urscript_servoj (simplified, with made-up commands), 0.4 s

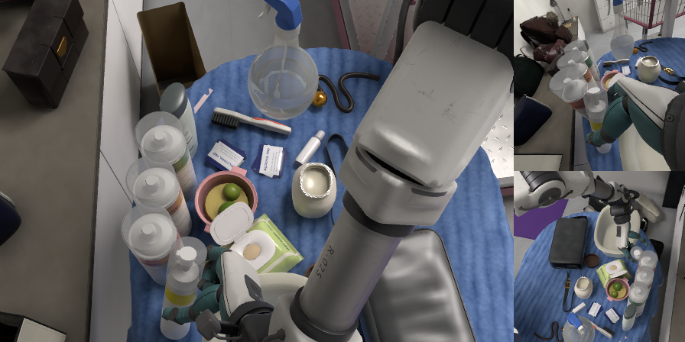R joints 49 83 9 57 -57 71 -143, 635 -702 131, -15 -73 -67, -86 43 -27, 43, tips 16 7 124, 15 87 125, 6 43 73, -10 41 65. Camera 799 -630 880, -38 5 -92, 14 99 0
servoj([0.8549, 1.4512, 0.1657, 0.9912, -0.9971, 1.2441, -2.5020])
rq_move(141)
set_thumb([0.016, 0.007, 0.124])
set_index([0.015, 0.087, 0.125])
set_middle([0.006, 0.043, 0.073])
set_ring([-0.010, 0.041, 0.065])

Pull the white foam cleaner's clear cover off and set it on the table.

servoj([0.8604, 1.4386, 0.1789, 0.9689, -0.9774, 1.3038, -2.5854])
set_middle([0.006, 0.043, 0.075])
set_ring([-0.010, 0.040, 0.065])
